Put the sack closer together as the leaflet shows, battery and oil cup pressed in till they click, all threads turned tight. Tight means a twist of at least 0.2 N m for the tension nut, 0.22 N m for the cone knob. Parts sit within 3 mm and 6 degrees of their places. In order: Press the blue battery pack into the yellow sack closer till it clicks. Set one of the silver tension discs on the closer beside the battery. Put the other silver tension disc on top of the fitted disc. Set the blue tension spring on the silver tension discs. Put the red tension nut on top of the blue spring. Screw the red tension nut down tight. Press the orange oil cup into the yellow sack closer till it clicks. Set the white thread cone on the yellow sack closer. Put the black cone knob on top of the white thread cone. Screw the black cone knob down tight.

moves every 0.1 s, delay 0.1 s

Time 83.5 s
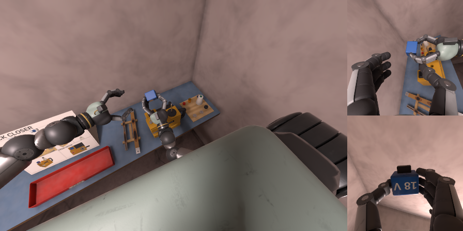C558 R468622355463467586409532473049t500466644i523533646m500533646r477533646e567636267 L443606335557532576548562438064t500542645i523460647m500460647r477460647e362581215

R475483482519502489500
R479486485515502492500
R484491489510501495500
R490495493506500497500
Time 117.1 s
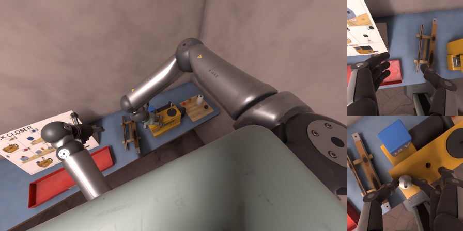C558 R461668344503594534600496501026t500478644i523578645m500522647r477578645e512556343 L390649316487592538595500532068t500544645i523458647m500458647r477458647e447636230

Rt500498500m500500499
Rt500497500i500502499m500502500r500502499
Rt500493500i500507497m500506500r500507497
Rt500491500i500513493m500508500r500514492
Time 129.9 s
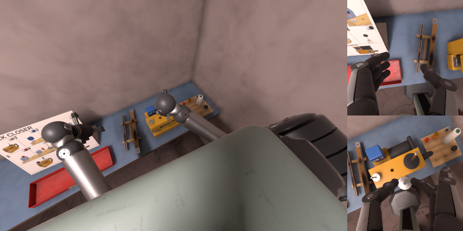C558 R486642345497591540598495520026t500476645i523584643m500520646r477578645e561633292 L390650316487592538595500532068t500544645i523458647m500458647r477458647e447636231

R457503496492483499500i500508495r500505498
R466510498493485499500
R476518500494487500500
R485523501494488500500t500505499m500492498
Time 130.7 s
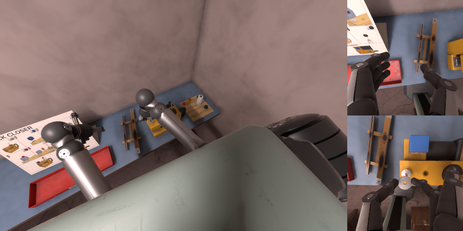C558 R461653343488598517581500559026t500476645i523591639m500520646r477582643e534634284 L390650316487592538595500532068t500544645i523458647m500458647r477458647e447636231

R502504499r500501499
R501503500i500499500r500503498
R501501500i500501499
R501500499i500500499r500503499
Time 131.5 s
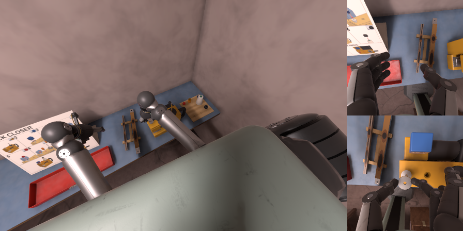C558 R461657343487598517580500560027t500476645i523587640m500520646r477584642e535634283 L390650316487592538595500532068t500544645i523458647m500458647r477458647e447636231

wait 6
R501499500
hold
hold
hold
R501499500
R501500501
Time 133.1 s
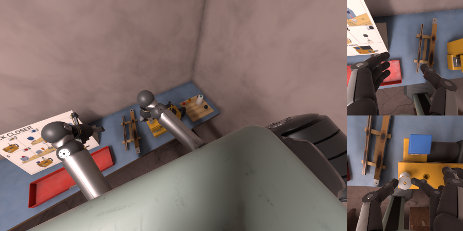C558 R461657345489598517580499560027t500476645i523584642m500520646r477584642e534634284 L390650316487592538595500532068t500544645i523458647m500458647r477458647e447636231

R501504499
R501505499
R501505499
R501505499
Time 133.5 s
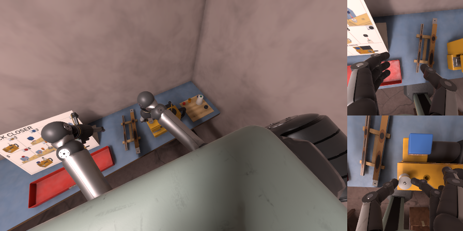C558 R461660345489598517580499560027t500476645i523584642m500520646r477584642e535634284 L390650316487592538595500532068t500544645i523458647m500458647r477458647e447636231

R501505499
R501505499
R501505499
R501504499
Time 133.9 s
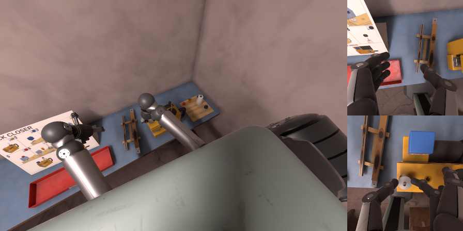C558 R461662345489598517580499560027t500476645i523584642m500520646r477584642e536634284 L390650316487592538595500532068t500544645i523458647m500458647r477458647e447636231

R500504500
R500505500
R501504499
R501503499
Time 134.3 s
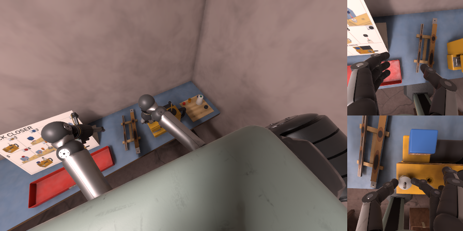C558 R461665345489598517580499560027t500476645i523584642m500520646r477584642e536635283 L390650316487592538595500532068t500544645i523458647m500458647r477458647e447636231

R501502499
R501502499
R501502500
R501502500
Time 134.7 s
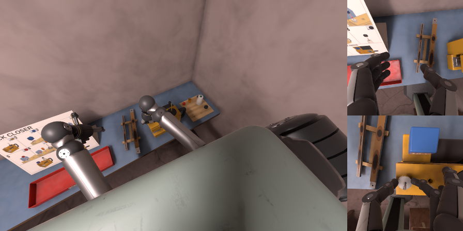C558 R461666345489598517580499560027t500476645i523584642m500520646r477584642e537635283 L390650316487592538595500532068t500544645i523458647m500458647r477458647e447636231

R501501499
R501501499
hold
hold
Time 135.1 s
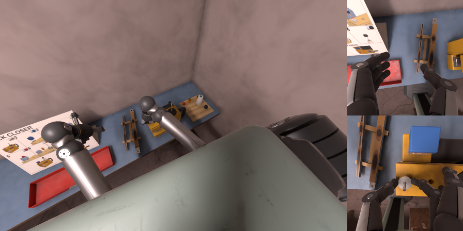C558 R461667345489598517580499560027t500476645i523584642m500520646r477584642e537635283 L390650316487592538595500532068t500544645i523458647m500458647r477458647e447636231

hold
Rt500503499m500497499
Rt500499500m500499500
Rm500501500
Rt500499500
Rt500499500m500501500
Rt500499500m500501500
Rt500495500i500501499m500505500r500501499
Rt500494500i500509494m500507500r500510494
Rt500496500i500513491r500513491
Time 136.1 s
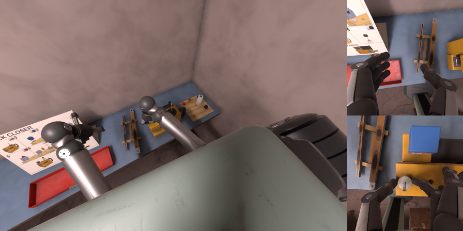C558 R461667345489598517580499560032t500473645i523584642m500523647r477584642e537635283 L390650316487592538595500532068t500544645i523458647m500458647r477458647e447636231

Ri500514490r500513491
Ri500510493r500510492
hold
R501498499i500503497r500504497
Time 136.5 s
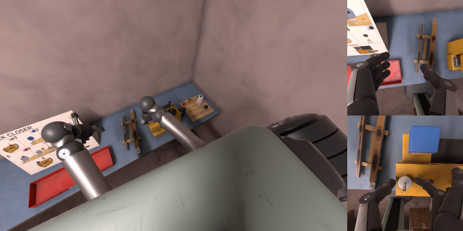C558 R461667345489598517580499560042t500469645i523599632m500529647r477598633e537635283 L390650316487592538595500532068t500544645i523458647m500458647r477458647e447636231

Rr500502498
R500496499i500501499r500501499
R500493499i500502499
R501488500
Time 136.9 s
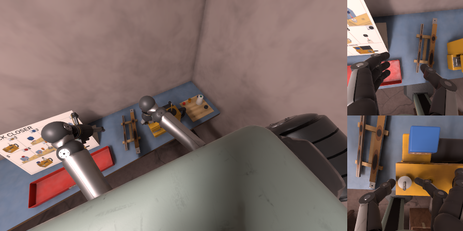C558 R461666345489598517580499560042t500469645i523601630m500529647r477602630e537635283 L390650316487592538595500532068t500544645i523458647m500458647r477458647e447636231

R501483500
R501484499
R500490499
R501496499
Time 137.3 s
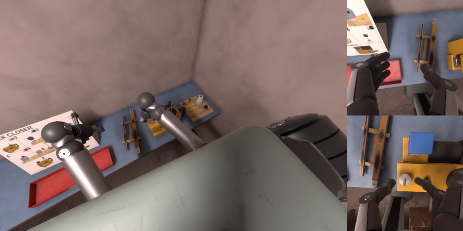C558 R461660345489598517580499560042t500469645i523602630m500529647r477602629e535634284 L390650316487592538595500532068t500544645i523458647m500458647r477458647e447636231

hold
hold
hold
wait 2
B504501500
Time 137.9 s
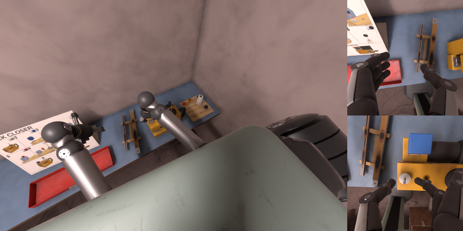C558 R461659345489598517580499560042t500469645i523602630m500529647r477602629e535634284 L390650316487592538595500532068t500544645i523458647m500458647r477458647e447636231

B514504500
B528507499
R497501503 B537509499
R496502504500500499500 B539510499
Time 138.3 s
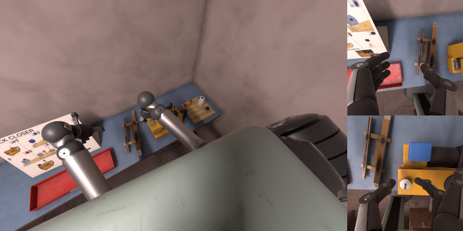C558 R460659346489598517580499560042t500469645i523602630m500529647r477602629e534634285 L389649317487591538595500532068t500544645i523458647m500458647r477458647e447637231

B533508499
B519505499
hold
hold
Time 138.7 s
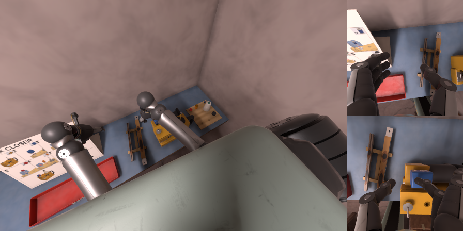C559 R462660343490598517580498560042t500469645i523602630m500529647r477602629e538634281 L391650314488592537595500532068t500544645i523458647m500458647r477458647e450636227

hold
hold
hold
hold
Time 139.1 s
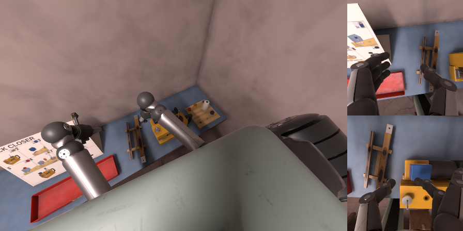C558 R461659346489598518580498560042t500469645i523602630m500529647r477602629e534634286 L389649316487592538595500532068t500544645i523458647m500458647r477458647e446637232

hold
hold
hold
hold
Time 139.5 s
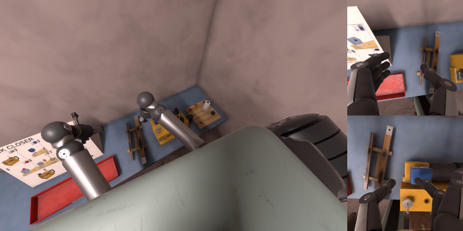C558 R461659345489598517580498560042t500469645i523602630m500529647r477602629e536634284 L390650316487592538595500532068t500544645i523458647m500458647r477458647e447636230

Rt500498501i500500499m500502501r500499501
Rt500488504i500494505m500512503r500493506
Rt500472504i500486510m500527503r500483512
Rt500462500i500479513m500538500r500476515
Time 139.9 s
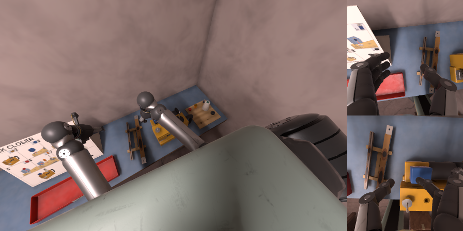C558 R461659345489598517580498560054t500464647i523597634m500535649r477599632e535634285 L390650316487592538595500532068t500544645i523458647m500458647r477458647e447636231

Rt500465497i500484509r500478512
Rm500521496
Ri500499499
Ri500503497
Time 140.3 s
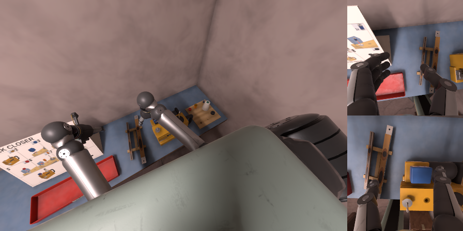C558 R461659345489598517580498560126t500427646i523574648m500571648r477575646e535634285 L390650316487592538595500532068t500544645i523458647m500458647r477458647e447636231

Rt500498499i500504497
R503498501t500502499i500498498m500497500r500496500
R507497504500501500500t500506499i500495498m500493500r500493500
R514496508t500509500i500491498m500491500r500491500
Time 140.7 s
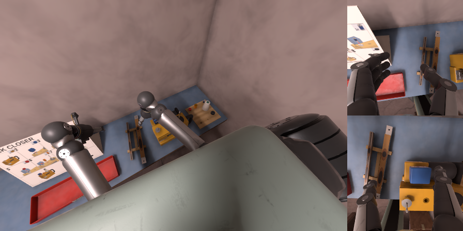C558 R462659346489598517580498560126t500427646i523571649m500572647r477572647e535634285 L390650316487592538595500532068t500544645i523458647m500458647r477458647e447636231

R521496512500502500500t500510500i500493498m500490500r500490500
R527496517500503500500t500510500i500493499m500490500r500490500
R533496522500504500500t500508499i500492499m500489499r500489499
R537498526500505500500t500506499i500491499m500489499r500489499
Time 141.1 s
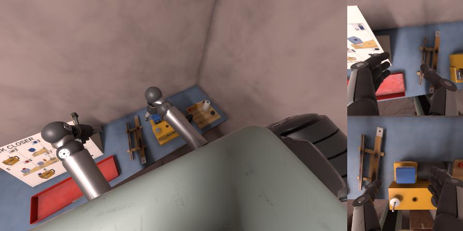C558 R472658352490598517582498557104t500438646i523560647m500559647r477559647e537635284 L390650316487592538595500532068t500544645i523458647m500458647r477458647e447636231

R540500528500505500500t500506500i500490500m500489500r500489500
R541501529500506500500t500507500i500489500m500489501r500489501
R543503529500506500500t500508500i500489500m500489501r500489501
R543504529500506500500t500509500i500489500m500488500r500488500
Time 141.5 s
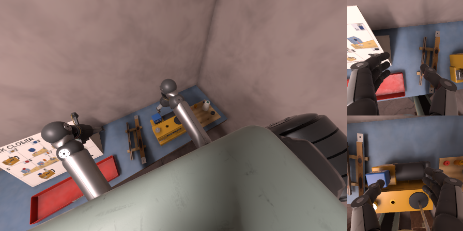C558 R489658365491598517587499550084t500445645i523548647m500546647r477546647e540635285 L390650316487592538595500532068t500544645i523458647m500458647r477458647e447636231

R542506529500506499500t500509500i500489500m500489500r500489500
R543507530500507499500t500509500i500488500m500489500r500489500
R543508529501507500500t500510500i500488500m500489500r500489500
R543509528501507500500t500510500i500488500m500488500r500488500
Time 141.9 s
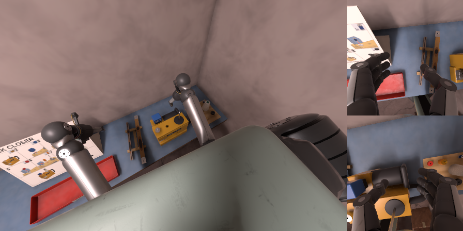C558 R508661379493598518591499541061t500454645i523535647m500533647r477533647e542634288 L390650316487592538595500532068t500544645i523458647m500458647r477458647e447636231

R543509528501507500500t500510500i500490500m500494500r500494500
R542510528500506500500t500510500i500495500m500495500r500495500
R542511528500506499500t500511500i500496500
R542512527501506499500t500512500
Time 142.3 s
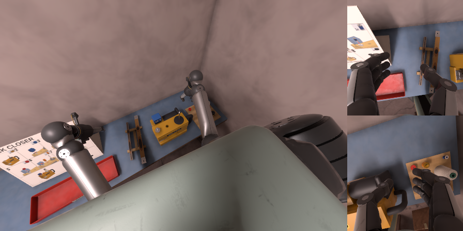C558 R527666392494598518595500532042t500465646i523524647m500524647r477524647e543633294 L390650316487592538595500532068t500544645i523458647m500458647r477458647e447636231

R542513526501506500500t500503499i500497499m500498499r500497499
R542514526501507500500t500502500i500499500m500499500r500499500
R541515526501506500500t500503500
R540518524501506500500t500504499i500499500m500499500r500499500
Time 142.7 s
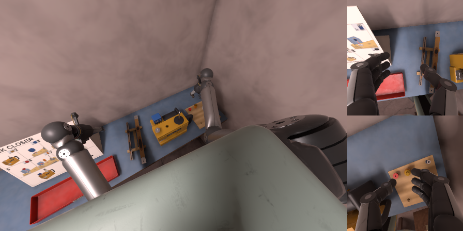C558 R545673404496598519597500523033t500471645i523522646m500522647r477522647e547629302 L390650316487592538595500532068t500544645i523458647m500458647r477458647e447636230

R537520522501506500500t500508498i500497499m500497499r500497499
R533521518501505500500t500503500i500501500m500501500r500501500
R526522514501504500500i500501500m500501500r500501500e514489517
R520523511501503500500e513490515
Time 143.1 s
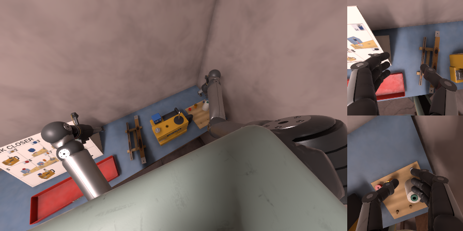C558 R561683413497598519599500515027t500477645i523521646m500521647r477521646e551624311 L390650316487592538595500532068t500544645i523458647m500458647r477458647e447636230

R514523507501502500500
R507519503501502500500
R502515500
R500509499500501499500
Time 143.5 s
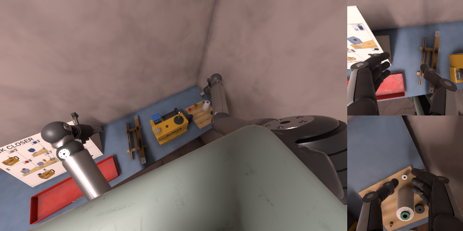C558 R566693417497598520599500511029t500476645i523522646m500522647r477522647e555621316 L390649316487592538595500532068t500544645i523458647m500458647r477458647e447636230

hold
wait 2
R499499498
hold
hold
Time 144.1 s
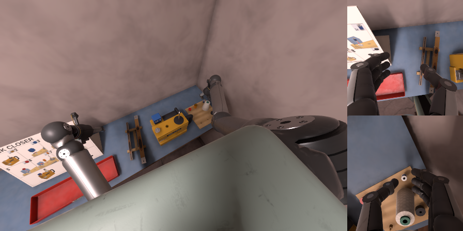C558 R566695417498598520599500511029t500476645i523522646m500522647r477522647e555620317 L390649316487592538595500532068t500544645i523458647m500458647r477458647e447636230

hold
hold
hold
R498498499
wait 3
R499501498
R499505498
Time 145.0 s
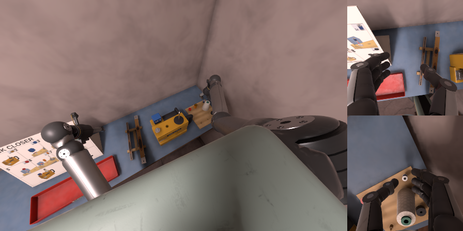C558 R566695417498598520599500511029t500476645i523522646m500522647r477522647e555620317 L390649316487592538595500532068t500544645i523458647m500458647r477458647e447636230

R498510497
R498513497500500500500
R499515497
R500514498
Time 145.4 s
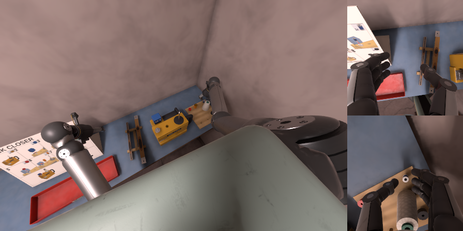C558 R565699416498598519599500511029t500476645i523522646m500522647r477522647e555620318 L390649316487592538595500532068t500544645i523458647m500458647r477458647e447636230

R500510498
R500506499
hold
hold
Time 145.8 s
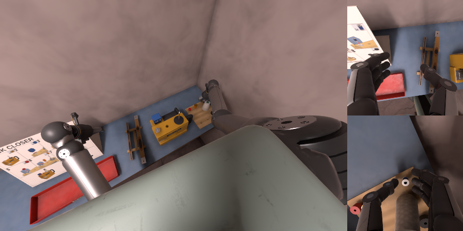C558 R565705416498598519599500511029t500476645i523522646m500522647r477522647e555618319 L390649316487592538595500532068t500544645i523458647m500458647r477458647e447636230

hold
R499499498
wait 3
Rt500504500i500497500m500496500r500497500
Rt500506500i500496500m500495500r500495500
Ri500496500m500495500
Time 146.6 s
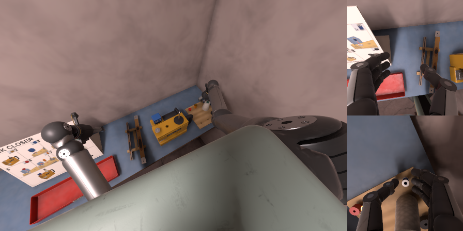C558 R565705416498598519599500511026t500478645i523521646m500521647r477521647e555618320 L390649316487592538595500532068t500544645i523458647m500458647r477458647e447636230

Rt500506500i500496500m500495500r500495500
Rt500506500i500496500m500495500r500495500
Rt500506500i500496500m500495500r500495500
Rt500506500i500496500m500495500r500495500
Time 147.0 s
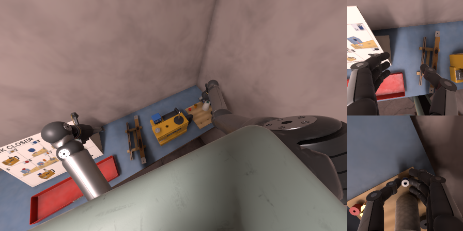C558 R565705416498598519599500511014t500484645i523516646m500515647r477515647e555618320 L390649316487592538595500532068t500544645i523458647m500458647r477458647e447636230

Rt500500499i500496500m500500499r500495500
Ri500496500m500500499r500495500
Ri500495500r500495500
Ri500495500r500495500
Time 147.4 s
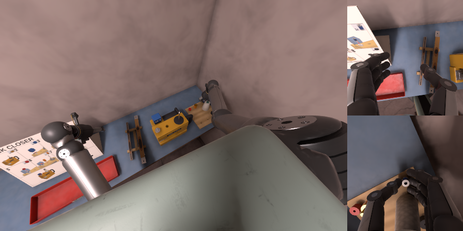C558 R565705416498598519599500511014t500484645i523512646m500516647r477509647e555618320 L390649316487592538595500532068t500544645i523458647m500458647r477458647e447636230

Ri500495500r500495500
Ri500495500
Rt500501500i500500499r500499500
Rt500505499i500499499m500497499r500499499
